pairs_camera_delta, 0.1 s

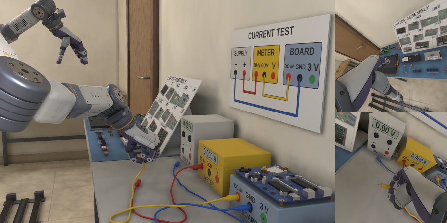R -68 151 933, -8 93 36, 98 1 18, 0, tips 16 37 106, 20 51 108, 6 44 63, -10 42 57, -21 41 51. L -383 -203 1320, -1 99 16, -70 10 -71, 96, tips 15 12 123, 21 -106 124, 4 -106 125, -13 -107 122, -28 -104 102. Base. Camera 1138, 1 -99 -16

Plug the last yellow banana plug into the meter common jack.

R: position x=+9 y=-4 z=-8 rotation rx=+0.9 ry=+9.9 rz=+3.5 thumb thumb_x=+3 thumb_y=+12 thumb_z=-7 index index_x=+1 index_y=-11 index_z=-6 middle middle_x=+0 middle_y=+1 middle_z=-1 ring ring_x=-1 ring_y=+0 ring_z=-1 little little_x=+0 little_y=+0 little_z=+0 | L: position x=+0 y=+0 z=+0 | base forward=+0 left=+0 turn_left=+0.0
